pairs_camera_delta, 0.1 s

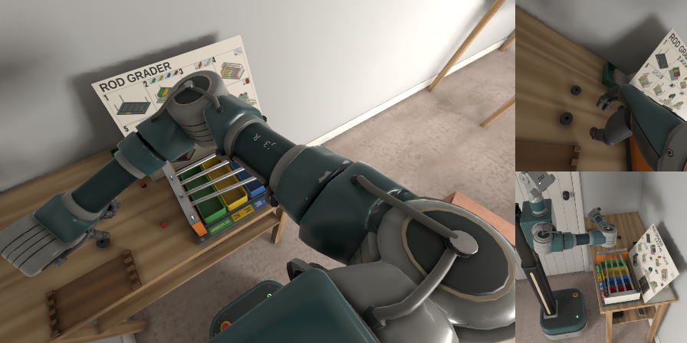R -372 126 555, 0 52 85, -29 -82 50, 42, tips 15 18 125, 24 75 126, 6 75 125, -10 40 66, -21 39 59. Base. Head -32 59. Camera 628, 0 -52 -85

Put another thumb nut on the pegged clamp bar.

position x=-17 y=+15 z=+4 rotation rx=+0.0 ry=-5.3 rz=-7.9 grip=-1 thumb thumb_x=+0 thumb_y=+0 thumb_z=+0 index index_x=+0 index_y=+0 index_z=+0 ring ring_x=+0 ring_y=+0 ring_z=+0 little little_x=+1 little_y=+0 little_z=+0 | base forward=+0 left=+0 turn_left=+0.0
